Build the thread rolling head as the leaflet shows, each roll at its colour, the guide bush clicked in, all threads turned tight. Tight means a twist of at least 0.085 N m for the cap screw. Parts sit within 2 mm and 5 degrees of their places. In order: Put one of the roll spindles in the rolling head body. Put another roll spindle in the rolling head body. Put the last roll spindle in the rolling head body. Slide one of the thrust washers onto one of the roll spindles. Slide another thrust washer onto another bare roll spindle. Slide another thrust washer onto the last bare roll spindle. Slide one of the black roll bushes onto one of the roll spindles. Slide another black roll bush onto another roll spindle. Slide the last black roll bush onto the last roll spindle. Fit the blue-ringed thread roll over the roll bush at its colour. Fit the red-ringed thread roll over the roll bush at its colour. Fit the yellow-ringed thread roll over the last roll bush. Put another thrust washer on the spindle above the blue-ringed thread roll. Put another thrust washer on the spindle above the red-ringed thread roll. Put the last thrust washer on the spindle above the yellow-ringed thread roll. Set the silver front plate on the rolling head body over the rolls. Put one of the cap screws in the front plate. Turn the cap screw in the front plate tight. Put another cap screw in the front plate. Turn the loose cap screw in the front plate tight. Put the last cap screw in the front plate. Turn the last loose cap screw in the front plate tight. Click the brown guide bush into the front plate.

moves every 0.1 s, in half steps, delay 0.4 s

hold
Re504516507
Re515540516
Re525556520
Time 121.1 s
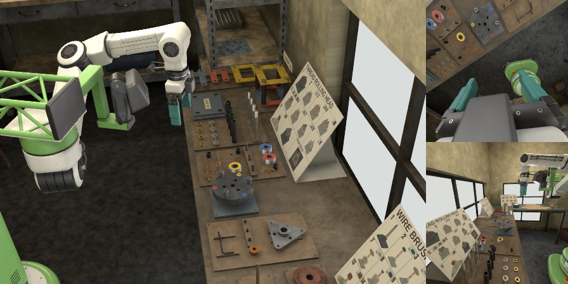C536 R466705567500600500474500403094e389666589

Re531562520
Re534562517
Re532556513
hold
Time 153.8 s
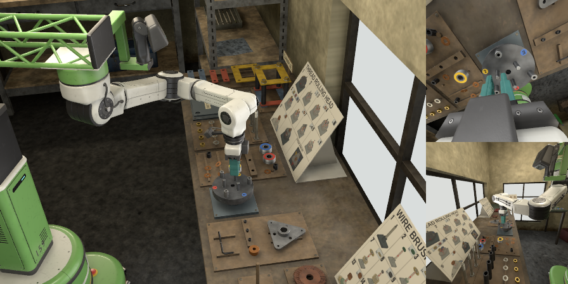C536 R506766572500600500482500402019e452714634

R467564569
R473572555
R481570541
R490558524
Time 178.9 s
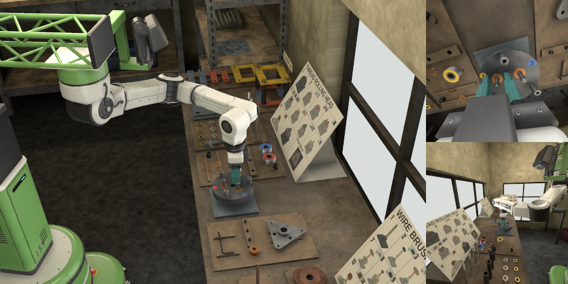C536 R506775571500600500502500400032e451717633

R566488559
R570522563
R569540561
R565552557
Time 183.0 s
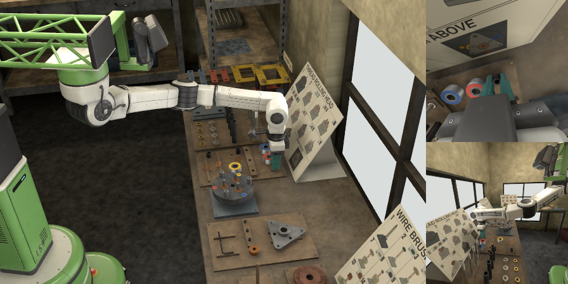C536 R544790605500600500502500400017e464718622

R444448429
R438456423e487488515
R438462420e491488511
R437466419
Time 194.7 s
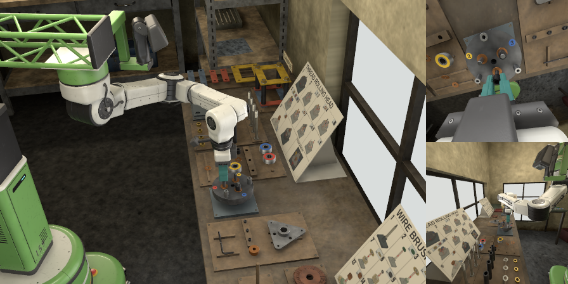C536 R496767564500600500502500400016e452717633

R500510500
R500510500
R500512500
R500512500
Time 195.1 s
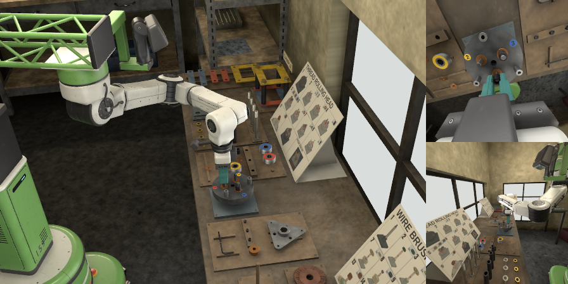C536 R496770564500600500502500400016e451718633

R497510500
R497506500
R500502500
hold
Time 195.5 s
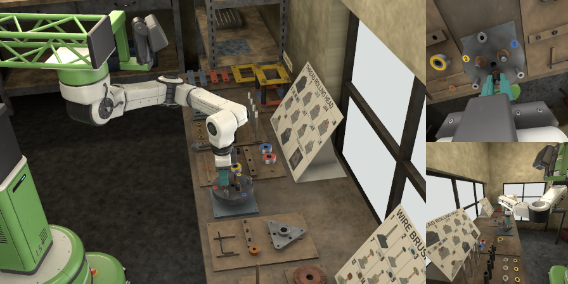C536 R496772564500600500502500400016e451720632

R500500500
hold
R500500500500500500510
R500500500500500500509
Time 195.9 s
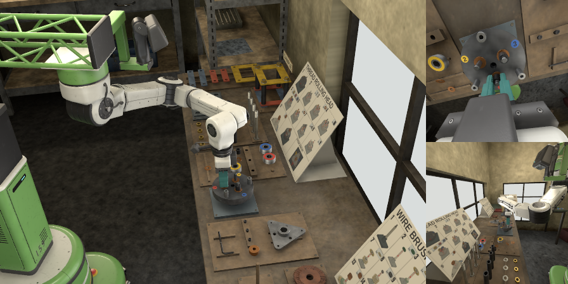C536 R496774564500600500502500400016e450721632

hold
hold
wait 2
R500494500e504490501
R500480500
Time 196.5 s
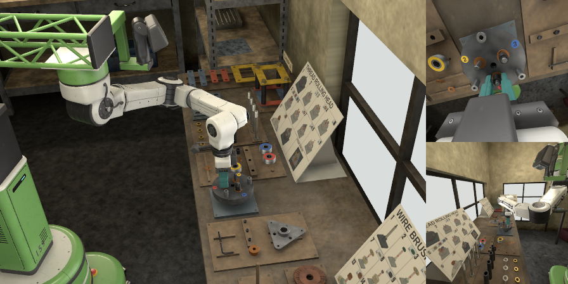C536 R496774564500600500502500400025e450721632

R499464501
R501454507
R505456523500500500503
R512476555
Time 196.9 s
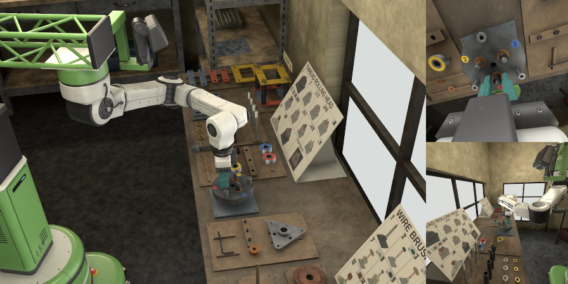C536 R496773564500600500502500400025e451720632

R518498586
R522516602e443488536
R522524605
R522530608
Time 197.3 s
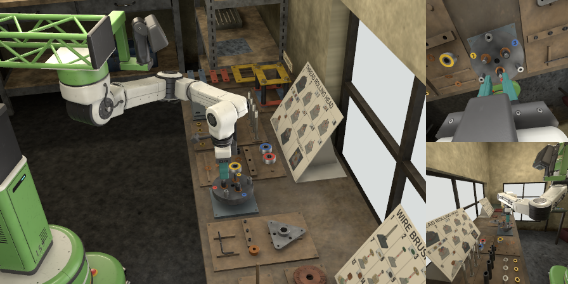C536 R497764567500600500501500400025e451716634

R522532608
R523536606
R523538603e473502510
R522538605e477500508
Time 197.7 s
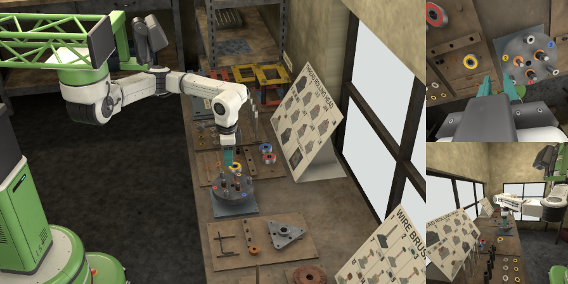C536 R501768588500600500502500400028e440713641

R520538603e484504504
R519538596e493504501
R519536582e499506499
R514526560
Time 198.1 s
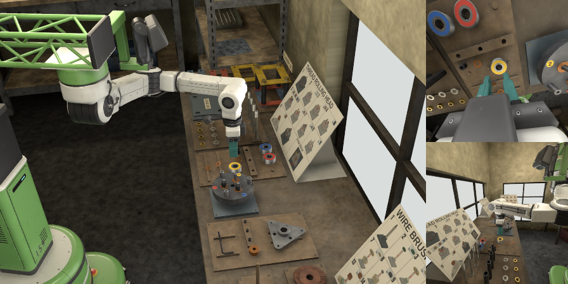C536 R506776610500600500501500400028e432715644

R508518534
R503508514
hold
hold
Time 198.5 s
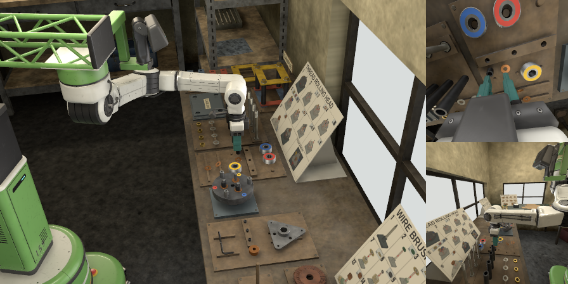C536 R510784629500600500502500400028e429716645

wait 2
R500508497
R500518497
R500522497
R500520500
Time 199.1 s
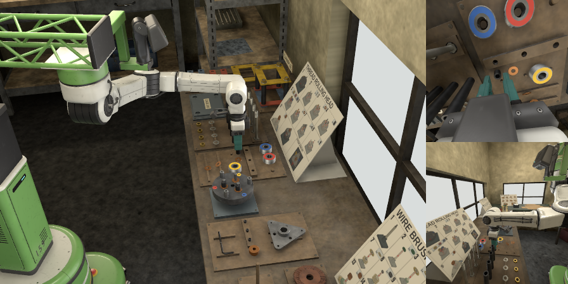C536 R511785632500600500502500400028e429717644

R500516500
R500510500
R500504500
hold
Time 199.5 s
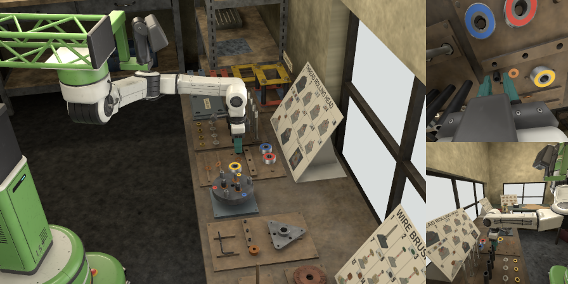C536 R511789631500600500502500400028e430719644

hold
R499500499500500500472
hold
hold
